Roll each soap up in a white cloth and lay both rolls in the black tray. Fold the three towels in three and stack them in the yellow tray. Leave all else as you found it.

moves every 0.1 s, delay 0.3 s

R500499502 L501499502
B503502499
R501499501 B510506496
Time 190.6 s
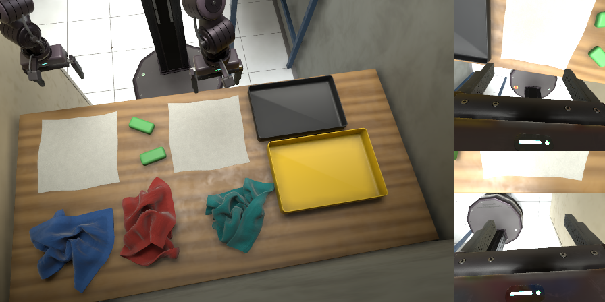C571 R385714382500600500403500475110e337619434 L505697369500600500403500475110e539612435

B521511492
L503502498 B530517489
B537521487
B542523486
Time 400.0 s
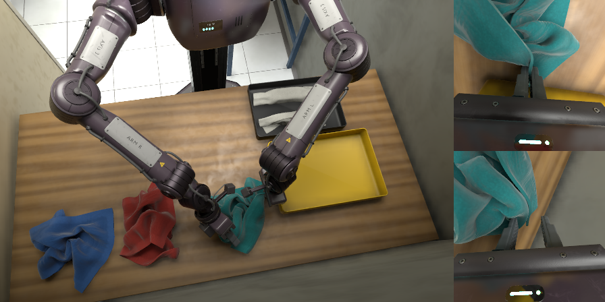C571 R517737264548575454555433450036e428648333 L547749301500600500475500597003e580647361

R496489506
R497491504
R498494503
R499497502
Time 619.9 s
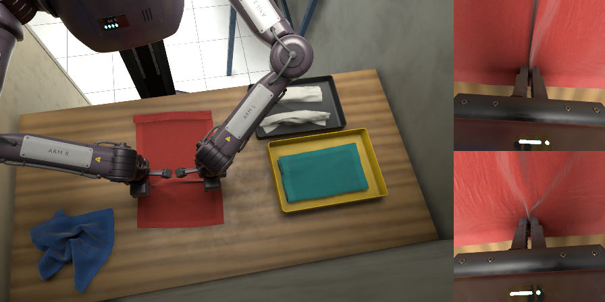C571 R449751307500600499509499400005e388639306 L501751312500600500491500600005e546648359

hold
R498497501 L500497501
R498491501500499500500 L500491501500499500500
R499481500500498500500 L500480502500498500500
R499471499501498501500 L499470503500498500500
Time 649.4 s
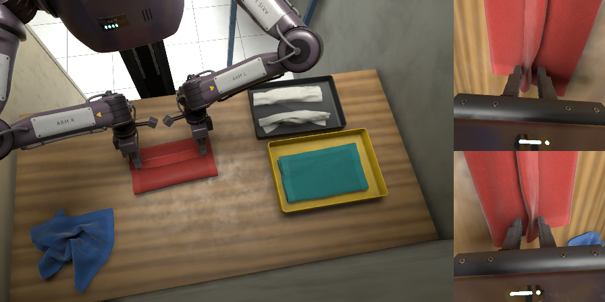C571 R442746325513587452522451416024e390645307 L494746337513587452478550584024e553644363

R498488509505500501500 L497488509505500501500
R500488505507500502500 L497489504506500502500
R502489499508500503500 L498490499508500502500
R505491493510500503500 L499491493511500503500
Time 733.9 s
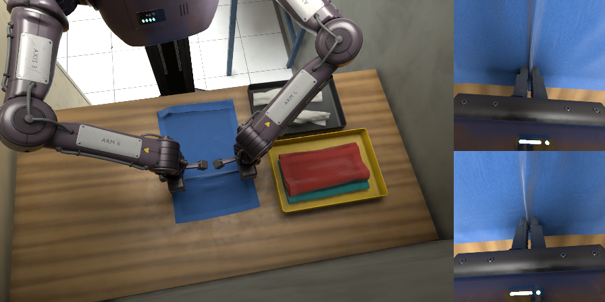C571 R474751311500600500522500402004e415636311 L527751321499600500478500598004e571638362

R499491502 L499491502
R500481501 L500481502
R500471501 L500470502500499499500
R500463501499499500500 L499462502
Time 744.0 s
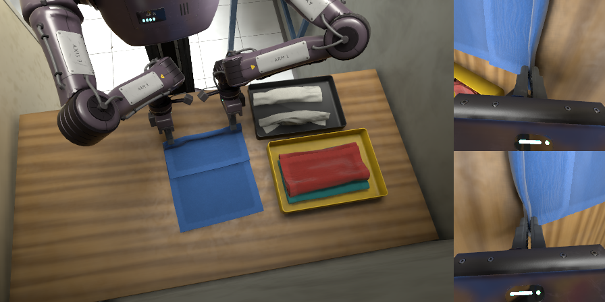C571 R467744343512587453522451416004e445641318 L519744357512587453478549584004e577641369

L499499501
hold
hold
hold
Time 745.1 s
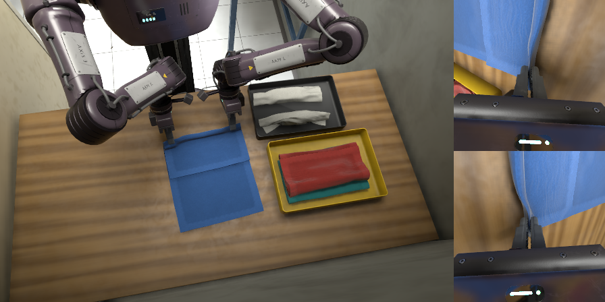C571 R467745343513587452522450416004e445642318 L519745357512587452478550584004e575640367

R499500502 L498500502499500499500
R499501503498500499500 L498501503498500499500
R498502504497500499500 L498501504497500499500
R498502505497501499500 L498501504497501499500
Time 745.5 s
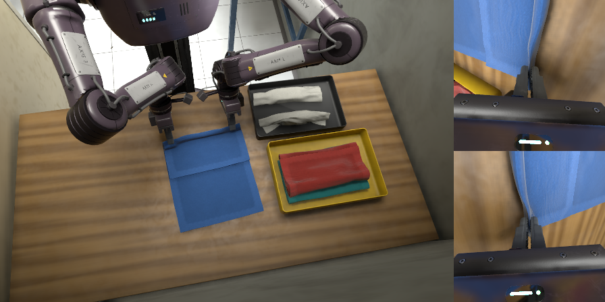C571 R467745344512587451522450416004e446642318 L518746357513586451478550583004e575642367

R498502505497501499500e513507509 L498502504498500499500
R498501504497500499500e515502508 L498501503498500499500
R499500502e511498506 L499501503
Re505497502
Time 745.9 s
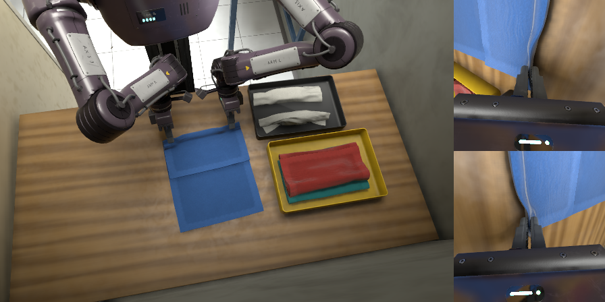C571 R466747345513584448521447418004e450646322 L518746358513584448479554582004e572643365

hold
hold
R499500501500500500526 L499499501500500499526
hold
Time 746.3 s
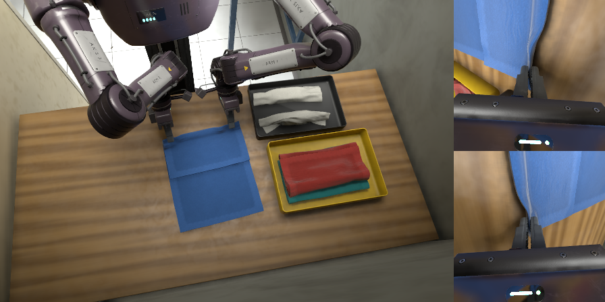C571 R466747346514584447521445419004e453646323 L518747359513584447479554581004e572643364

R499499501
hold
hold
hold
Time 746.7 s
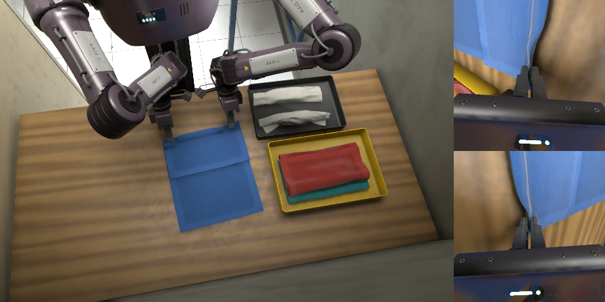C571 R466747346513584447521446419004e453646323 L518747359514584448479554581004e573644366

hold
hold
hold
hold
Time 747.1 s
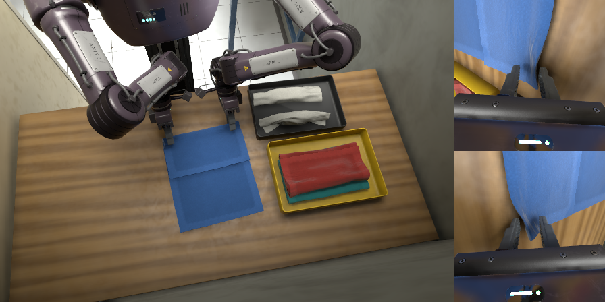C571 R466747346513584447521445419030e453646323 L518747359514584447479554581030e572644365

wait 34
R499499502502500500509 L499499501501500501509
R498498504504500501500 L498497503504500501500
R497496506507500502500 L497495505507500502500
R497494508510500503500 L498494508510500503500e519502522
R497491508513500503500 L497492507513500504500e517503522
R498489507515500504500e462475480 L497489506514500504500e513502517
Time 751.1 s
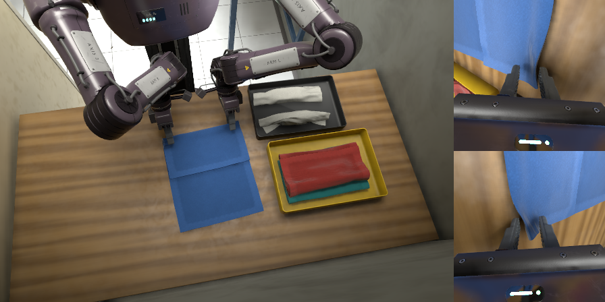C571 R466747346513585450521448417030e451645322 L518746359513585450479552583030e574644367

R499486504515500504500e454481482 L499486503514500504500
R499483499514500503500e454480486 L500484498514500504500
R501484491512500503500e463476492 L502484490512500503500
R505486483510500503500 L504485483510500502500
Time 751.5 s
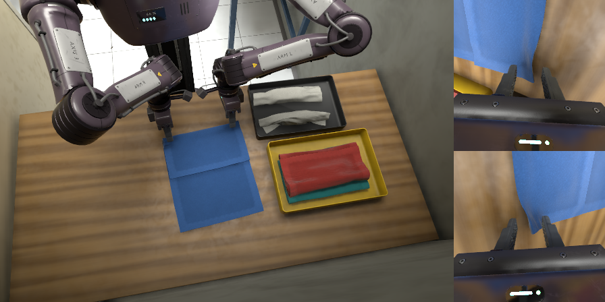C571 R466742349507595469524468408039e434633313 L517742363507595469476532592039e583644377

R507489474507500502500 L507489474507500502500
R509493467505500501500 L509493467505500501500
R509497463504500501500 L509496464504500501500
R509498461503500501500e488492500 L509498462503500501500
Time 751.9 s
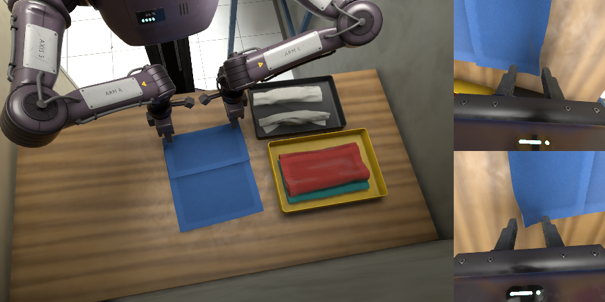C571 R466736345504599485525484404039e423625311 L518736358504599485475516596039e584638376

R510498461503500500500e496492501 L510498461502500501500
R510497461502500500500 L510497460502500501500
R511497461502500501500e498503500 L510497461503500500500
R510497461502500501500e499510499 L511497461503500500500e486495483
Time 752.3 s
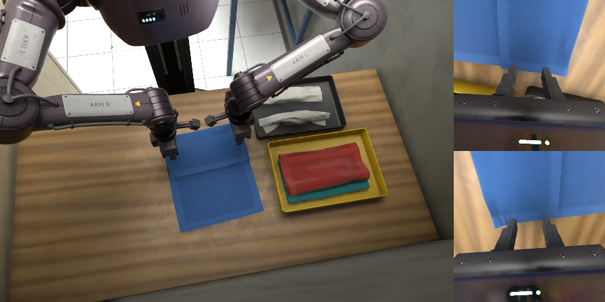C571 R471734329502600492525491404039e415621310 L522734342502600492475509596039e583635374

R509498462503500501500 L510498462502500501500e485495483
R509499462503500500500 L510498461502500501500
R510501465502500500500 L510501465
R509504468 L508504468501500500500
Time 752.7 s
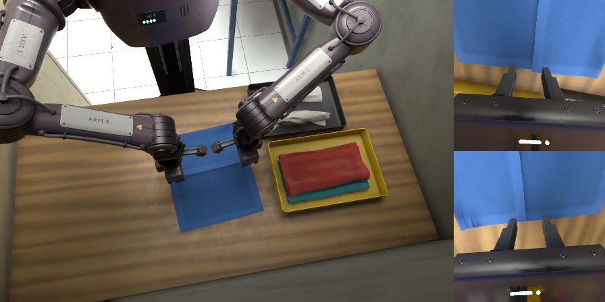C571 R476733309501600496525496403039e414621310 L527733322501600497475503597039e577633367

R507509473500500500500 L507510474501500500500
R506514478500500500500 L506514478
R505516481 L506516481
R505517482 L505517482
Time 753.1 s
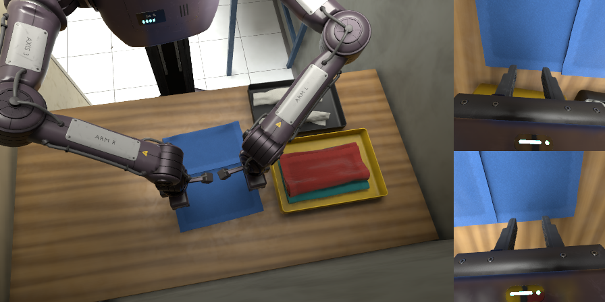C571 R480735293501600500525499403039e420624310 L531735306500600500475500597039e569634360

R504516484 L504515484
R504513486500500500500 L503513487
R502509491 L503509491
R501505495e507512503 L501505496
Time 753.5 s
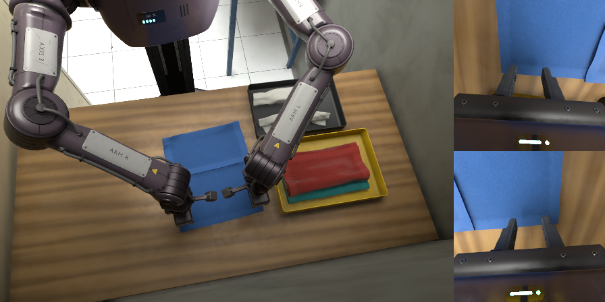C571 R482743284500600500525500403039e427631311 L534743297500600500475500597039e561639356

R500501499 L500501499
R499500501
hold
L500499501
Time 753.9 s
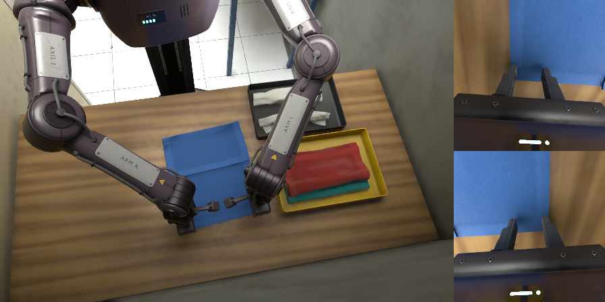C571 R483746279500600500525500403039e429635312 L535746293500600500475500597039e558641354

hold
hold
L500499502
L501499502
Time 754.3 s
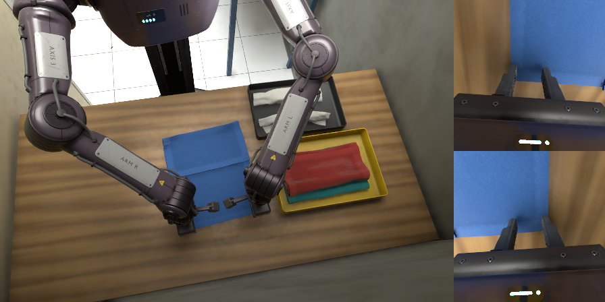C571 R483746280500600500525500403039e429635312 L535746293500600500475500597039e558641354

hold
hold
hold
R499500501 L499500501
R499502501 L499502501
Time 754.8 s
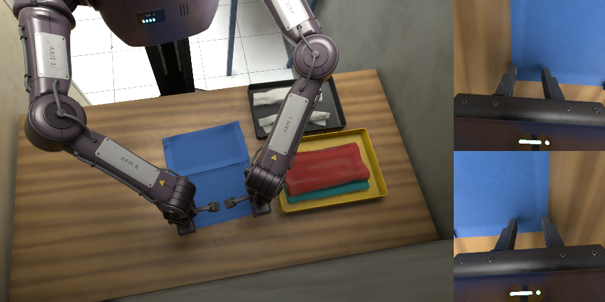C571 R483746280500600500525500403039e429635312 L535746293500600500475500597039e558641354

R499505501 L499505501
R499506500 L499506501501499500500
R499507501 L499506501
R499506501 L499506501500500500500
R499504501 L499504502
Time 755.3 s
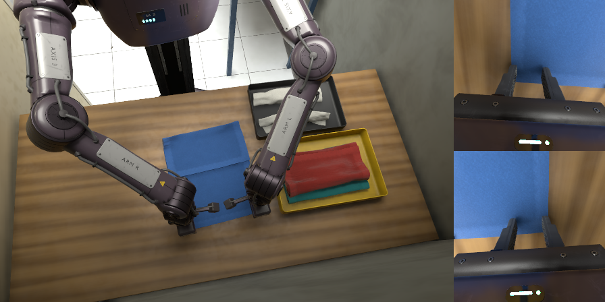C571 R483748279500600500525500403039e430636312 L535749292500600500475500597039e556642354

L500502502
R500500502
hold
R499500501
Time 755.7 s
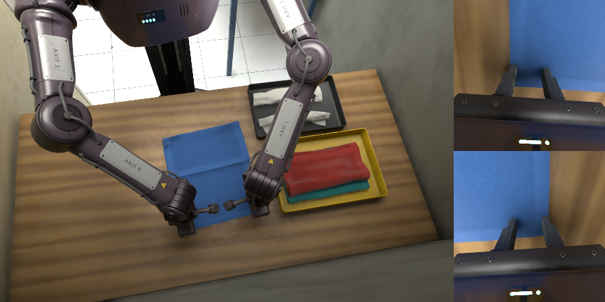C571 R483751279500600500525500403039e431638313 L535751292500600500475500597039e555644354

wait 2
L500500502
R499501501 L500501502
hold
R499501501 L500501502
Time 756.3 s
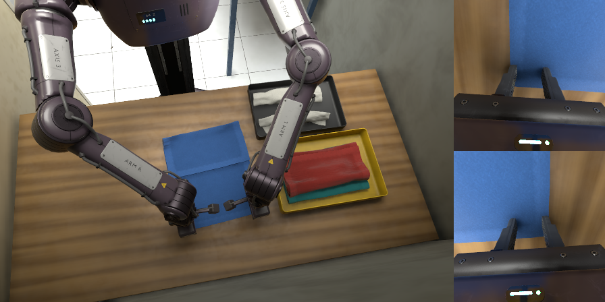C571 R483751279500600500525500403039e431638313 L535751292500600500475500597039e555644354

hold
hold
R499500501500500501497 L500501502500500500497
R499501501
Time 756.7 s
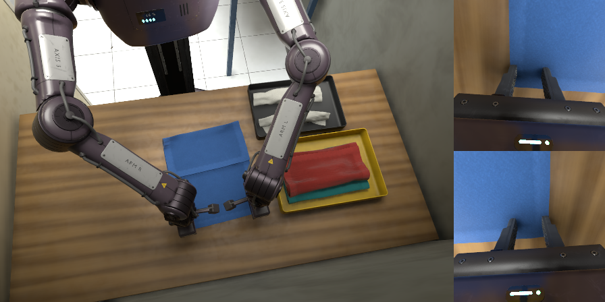C571 R483751279500600500525500403039e431638313 L535751292500600500475500597039e555644354

hold
R499501501
L500501501500500500497
R499502502500500500497
L499501502500500500497
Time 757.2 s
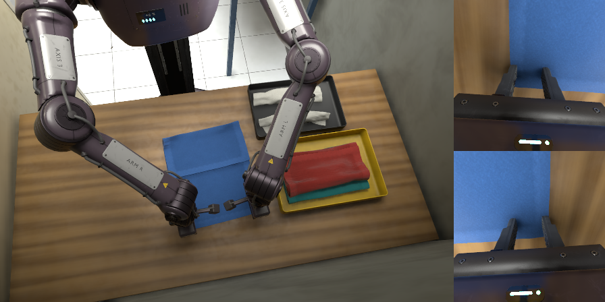C571 R483751279500600500525500403037e432638313 L535751292500600500475500597036e555644354

R499501501500500500497
L500501501500500500497
R499501501500500500497
L499502502500500500497
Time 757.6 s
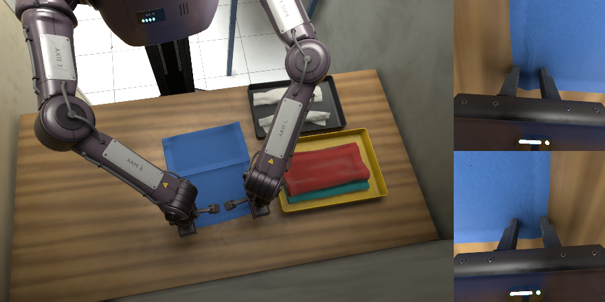C571 R483751279500600500525500403031e432638313 L535751292500600500474500597031e555644354

R499502501500500500497 L499501502
L499501502500500500497
R499501502500500500497
L500501501500500500497
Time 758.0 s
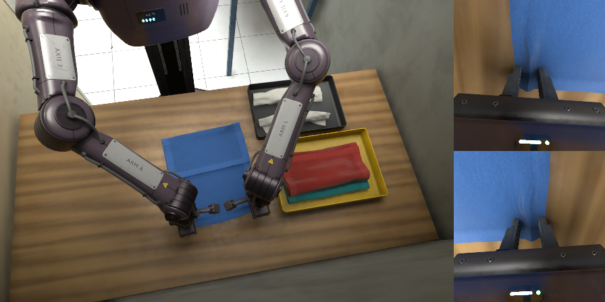C571 R483751279500600500525500403026e432638313 L535751292500600500474500597025e555644354

R499502501500500500497
L500501501500500500497
R499501501500500500497
L499501502500500500497
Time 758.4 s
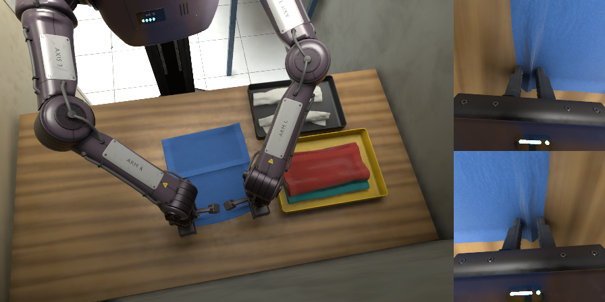C571 R483751279500600500525500403021e432638313 L535751292500600500474500597020e555644354

R499501501500500500497
L500501502500500500497
R499502501500500500497
L500501501500500500497
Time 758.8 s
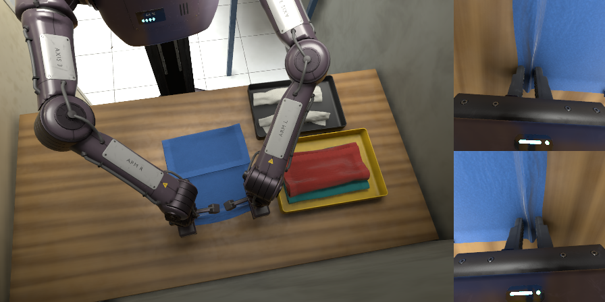C571 R483751279500600500525500403016e432638313 L535751292500600500474500597015e555644354

R499501502499500500497
L499502501500500500497
R499501501500500500497
hold
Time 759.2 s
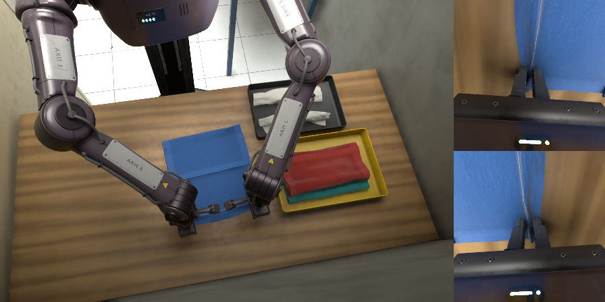C571 R483751279500600500525500403011e432638313 L535751292500600500474500597009e555644354

R499502501500500500497
hold
hold
hold
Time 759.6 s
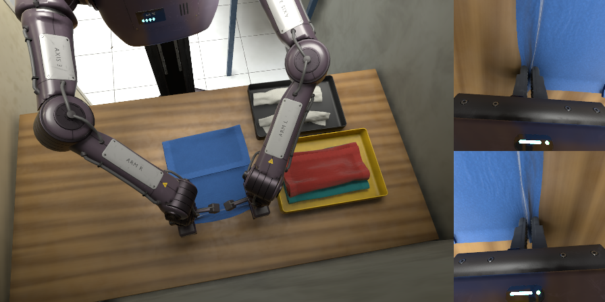C571 R483751279500600499525499403004e432638313 L535751292500600500474500597005e555644354

hold
R499502501500500500507
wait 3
R499501501500500500507
hold
L499502502
hold
hold
R499501501500501500490 L499502502500501500490
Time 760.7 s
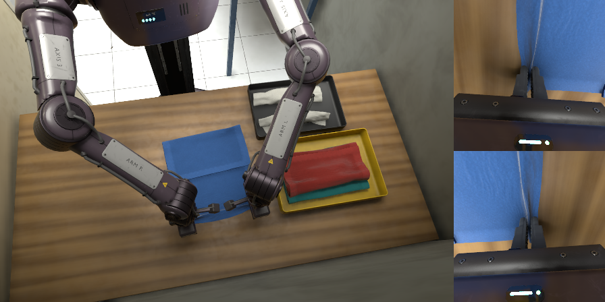C571 R483751279500600499526499403005e432638313 L535751292500600500474500597005e555644354

hold
hold
hold
hold
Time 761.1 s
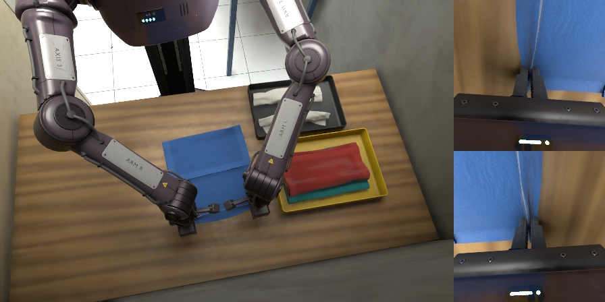C571 R483751279500600499525499403005e431638313 L535751292500600500475500597005e555644354

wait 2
R499498502 L500499502
R499495503499500500500 L499495503499500500500
R498488504498499499500 L499488504498500499500
R498481506497499499500 L499481506497500499500
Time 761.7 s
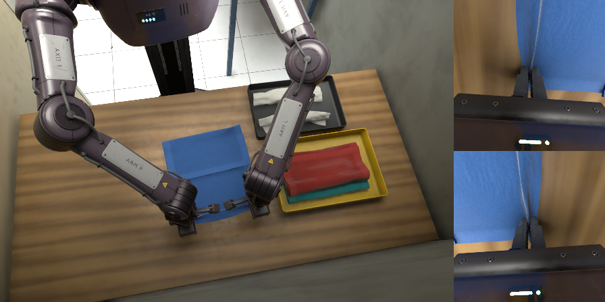C571 R483751279500600499525499403004e431638313 L535751292500600500475500597004e555644354

R498477508496500499500 L499477509496500499500
R498476511496500499500 L498476511495500498500
R497476513496500498500 L497476512495500498500
R496477514496500498500 L497477514495499499500
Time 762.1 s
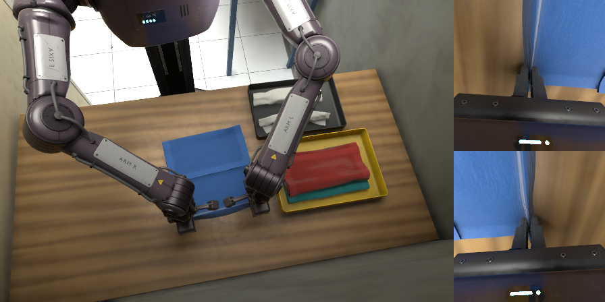C571 R483746281501600496525496403004e425633311 L535746294501600497475503597004e563640357

R495480516495500499500 L496479516495499499500
R495482518495500499500 L495481519496500499500
R495483520496500499500e490487501 L495484521496500499500
R494485522496500499500 L494486522496500498500e511492510
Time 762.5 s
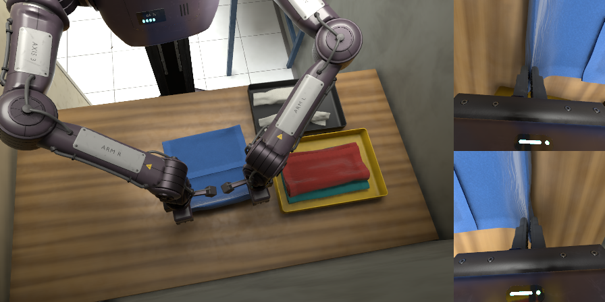C571 R482735286503599489525489404004e417626310 L534735300503599489474512596004e572634363

R493488523495500499500 L494487523495500498500e510491510
R493490523495500499500 L494489523495500499500
R493492524496500499500 L493493524496500499500
R493494524496500499500 L493494524496500499500
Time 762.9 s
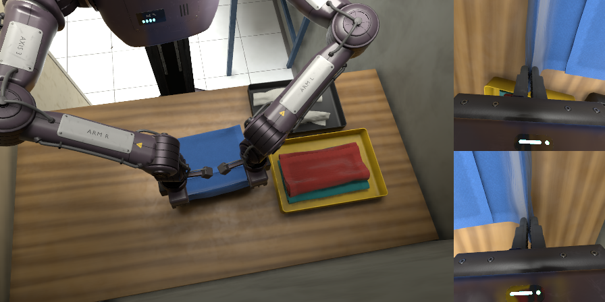C571 R479728295505598482525482405004e412621311 L531728309505598482475518595004e578630368

R493497525495500499500 L493497525496500498500
R493499526495500499500 L493499526496500498500
R492502525496500499500 L492501525495500499500
R493504525496500499500 L493504525495500499500
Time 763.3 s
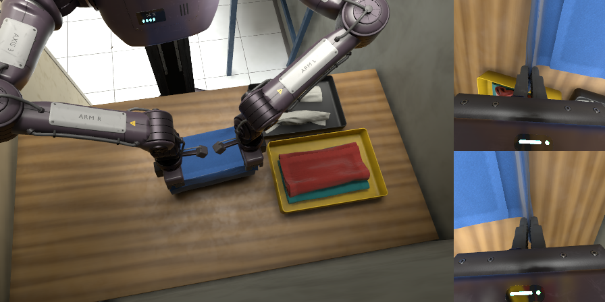C571 R477725304506597477525476406004e410620311 L529726318506597477475524594004e582630372

R493507525495500498500e510505499 L493507524495500498500
R493509524495500498500 L493509523495500498500
R493511522495500499500 L493511523496500499500
R493513521495500499500 L494513522495500499500e500509503
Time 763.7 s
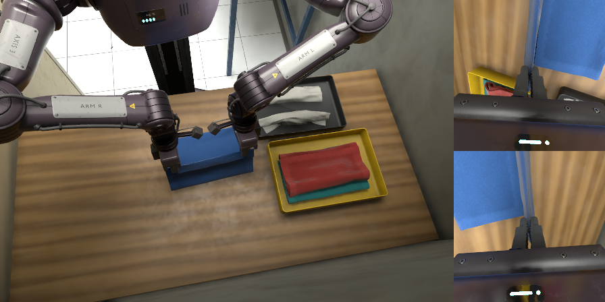C571 R474727317508595469524468408004e412622310 L526727330508595469476532592004e585633376

R495516519495500499500 L495516519495500498500
R495518517495500499500 L494518517495500498500
R495520515494500498500 L495520515495501499500
R496521512494500498500 L496521512494501499500
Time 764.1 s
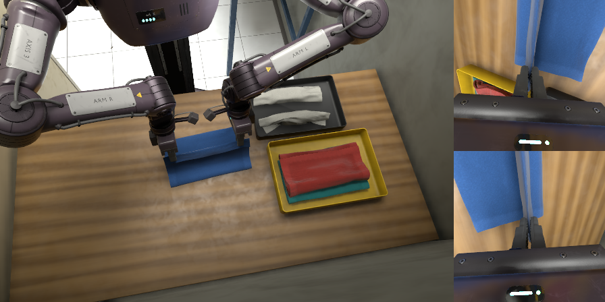C571 R471732326510592462523461411004e419629310 L524732340510592462476539589004e584637377

R497520509495500499500 L497520509495500499500
R497518507496500499500e512515505 L497517507496500499500e494503492
R498513505497500499500 L498512504497500499500
R499507502 L499508501498500499500
